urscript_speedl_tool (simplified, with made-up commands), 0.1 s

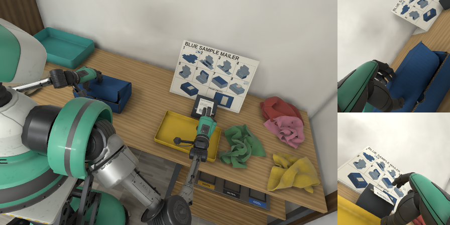R 274 760 650, 24 56 79, 17 -83 54, 83, tips 15 -2 124, 24 95 125, 7 97 125, -10 40 67, -22 39 60. L -267 730 781, 6 92 39, -60 35 -72, 52, tips 16 -14 124, 21 -83 125, 4 -79 125, -12 -76 122, -28 -78 109. Base. Camera 854, 10 75 66, 99 -14 0

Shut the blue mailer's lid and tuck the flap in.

right: speedl(in_tool([0.005, -0.009, 0.035, -0.05, 0.00, 0.00]), a=5)
right: rq_move(92)
right: set_thumb([0.000, 0.033, 0.003])
right: set_index([0.000, -0.043, 0.000])
right: set_middle([0.000, -0.040, 0.000])
right: set_ring([0.000, 0.000, 0.000])
right: set_little([0.000, 0.000, 0.000])
left: speedl(in_tool([0.007, 0.027, 0.003, -0.69, 0.00, 0.12]), a=5)
left: rq_move(109)
left: set_thumb([-0.002, 0.024, -0.001])
left: set_index([-0.003, -0.009, 0.000])
left: set_middle([0.000, 0.000, 0.000])
left: set_ring([0.000, 0.014, 0.000])
left: set_little([0.000, 0.000, 0.000])
set_base([0.000, 0.000, 0.00])
